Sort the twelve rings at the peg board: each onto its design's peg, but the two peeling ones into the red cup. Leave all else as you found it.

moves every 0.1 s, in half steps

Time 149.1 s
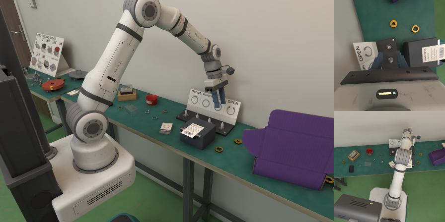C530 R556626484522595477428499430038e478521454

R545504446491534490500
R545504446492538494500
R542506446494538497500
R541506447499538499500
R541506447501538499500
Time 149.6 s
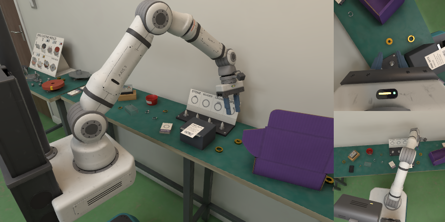C530 R567628470515593466409500459038e487526452

R541506444503538500500
R541508444501538501500
R541506447501540501500
R539508448501540499500
R541508453501538499500
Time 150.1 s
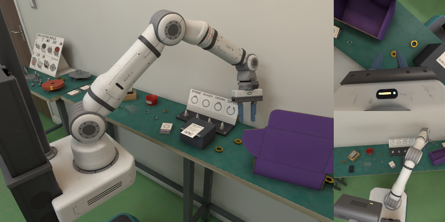C530 R577630455502594465400500493038e497533447

R540508461503538500500
R541510474506538500500
R542510481507538499500
R545510487510536496500
R546514491514536495500
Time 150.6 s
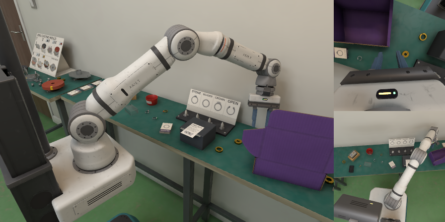C530 R589632449492596473404500527038e508544442

R550516493517534495500
R554518494519532494500
R554518494520530490500
R555520496522530488500
R565520503523528487500
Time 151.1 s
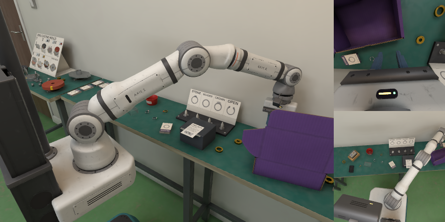C530 R601636448494599490414500551038e517556436

R574524511523528484500
R577524511522528483500
R573524507521526481500
R565526501519524483500
R554528497516520482500
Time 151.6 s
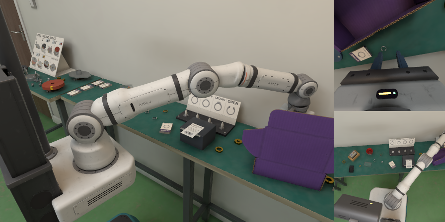C530 R622644449510599510430499572038e524572432

R541530495512514486500
R529530496509510489500
R517526501506506495500
R507514502
R503508500
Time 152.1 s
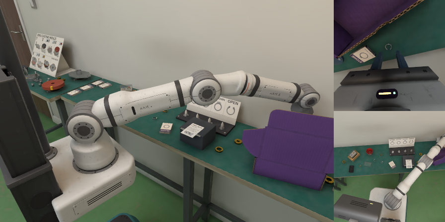C530 R627650448517597515435499576038e526578430

hold
hold
hold
hold
R500502500499504499494
R500504500499508499500
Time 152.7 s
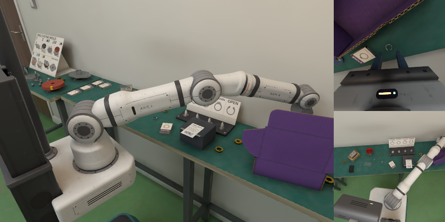C530 R627651448518597514437500577036e526579430

R500508500500510500500
R501512499500512500500
R503516500500514500500
R503516500501514499500
R503520500
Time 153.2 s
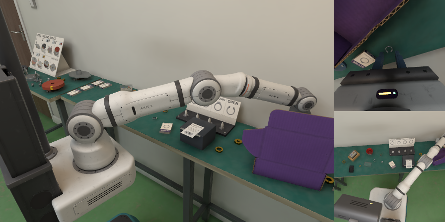C530 R628654448519597513445500584032e526579430

R501522499500504500500
R500520500
R500514500
hold
hold
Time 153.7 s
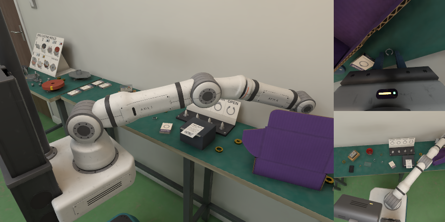C530 R628657448520597513447500585032e526581431

R494500497
R490496495
R490496495
hold
R500504500
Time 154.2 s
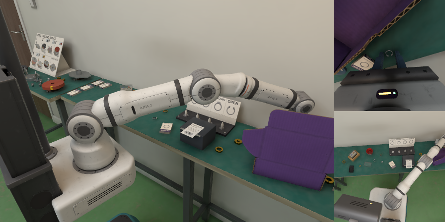C530 R627657447520597512447500584032e526578430

R500506500
R500504500
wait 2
R499500496
R496496493
hold
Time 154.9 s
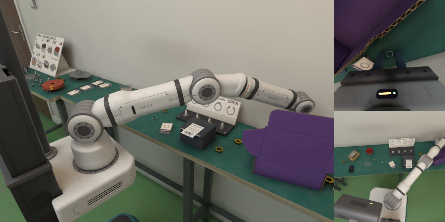C530 R627657447520597512446500584032e526577430

R499498499
R500504500
R500506500
hold
hold
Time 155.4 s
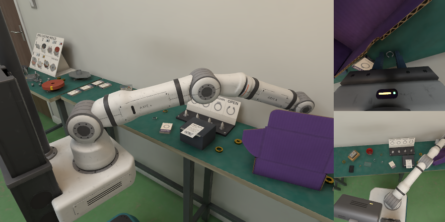C530 R626657447520597512447500584032e525577430

R500504500500500500497
hold
R500504500500500500497
hold
R500504500500500500497
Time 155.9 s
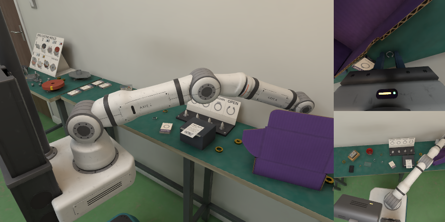C530 R626657447520597513446500584026e525577430

hold
R500504500500500500497
hold
R500504500500500500497
hold
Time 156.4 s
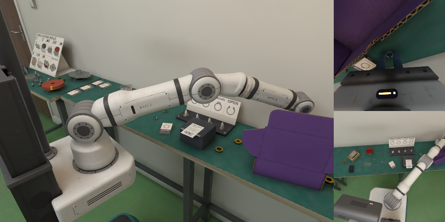C530 R626657447520597513446500584020e525577430

R500504500500500500497
hold
R500506500499500501497
hold
R500506500500500500497
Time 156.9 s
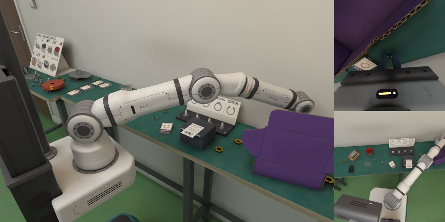C530 R626657447520597512447500584012e525577430

hold
R500506500500500500497
hold
R500506500500500500497
hold
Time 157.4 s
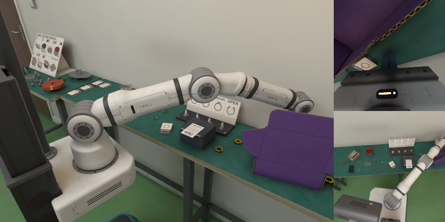C530 R626657447520597512446500584000e525576430

hold
hold
hold
hold
R501506499500500500538
hold
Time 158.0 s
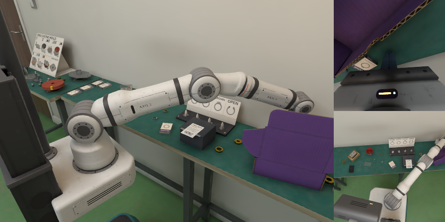C530 R626657447520597513446500584000e525576430

hold
hold
hold
hold
R500504503
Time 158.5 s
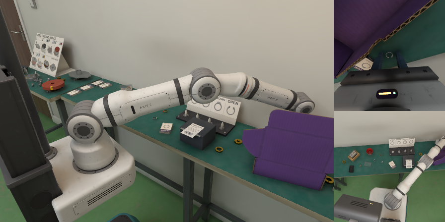C530 R626657446520597512447500584038e525576430

hold
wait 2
R500500503
R500492503
R499480501
R499464499500502500500
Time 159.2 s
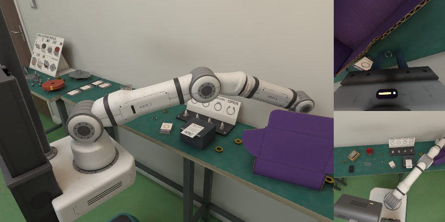C530 R626656447520597512446500584038e525575430

R496464496
R496474496
R497484497
hold
R500498500
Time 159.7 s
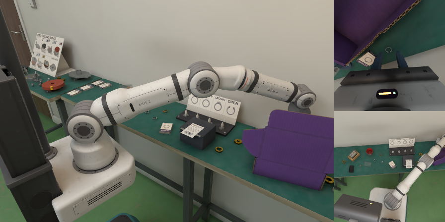C530 R625650446520597512447500585038e524571429

hold
hold
R494494500498494504500
R487486498495490507500
R480480496492484510500
R476474495491480511500
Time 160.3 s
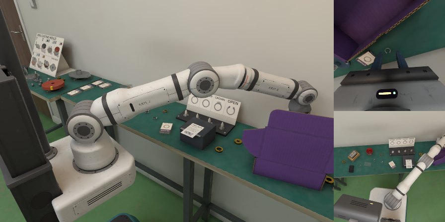C530 R622647445514599510440500580038e524571430

R471470494488476514500
R465466491485472516500
R458462484484470518500
R453462475482470516500
R455462474481472515500
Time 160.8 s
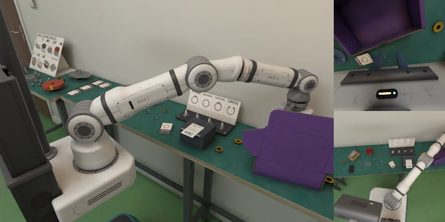C530 R612638442498600498421500562038e522567431

R460462477482472513500
R467462484481470512500
R471462489480470510500
R472462493480470510500
R474464492478470509500
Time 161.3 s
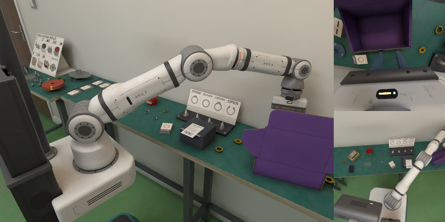C530 R604628438491597479408500539038e519559435

R474464492478470509500
R473462494477470507500
R476464495477470504500
R476464495479470503500
R476464495479470503500
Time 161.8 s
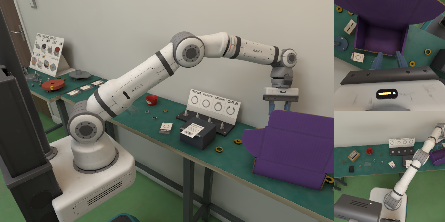C530 R597618437495591458401500512038e512549439

R478466493477470502500
R476468495477470499500
R478470496479470497500
R479470497479470497500
R480472496479470497500
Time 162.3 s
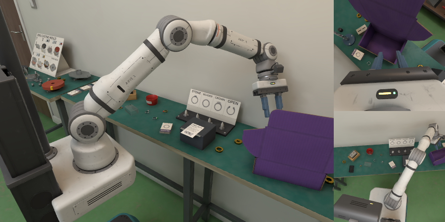C530 R591610436510580441401500484038e502537443

R480472496480470496500
R482474498479470495500
R484476501481468493500
R489480502482468492500
R492484500483468491500
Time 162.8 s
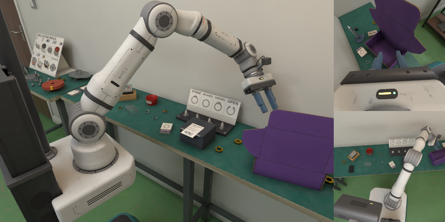C530 R587604435532568434410501457038e491526444

R496492501483468491500
R504500507486468491500
R512510511488466492500
R528530516492466494500
R546550521496466496500
